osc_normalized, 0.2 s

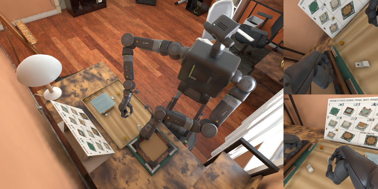R 405 -296 67, 15 58 -80, 97 -24 0, 4, tips 18 33 106, 19 59 108, 6 45 66, -10 42 59, -22 41 53. L 458 -120 53, 4 14 -99, -97 25 0, 0, tips 18 -38 106, 19 -53 108, 6 -45 63, -10 -42 56, -22 -42 51. Base. Camera 893 35 1145, -53 -27 -81, -56 82 8

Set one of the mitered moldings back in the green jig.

[0.000, 0.000, 0.000, 0.000, 0.000, 0.000, 1.00, 0.000, 0.000, 0.000, 0.000, 0.000, 0.000, 0.000, 0.000, 0.000, 0.000, 0.000, 0.000, 0.000, 0.000, 0.000, 0.002, 0.015, 0.058, -0.033, 0.003, 0.000, 1.00, 0.003, -0.006, -0.003, 0.006, 0.015, -0.003, 0.000, 0.000, 0.000, 0.000, 0.000, 0.000, 0.000, 0.000, 0.000, 0.000, 0.000, 0.000]
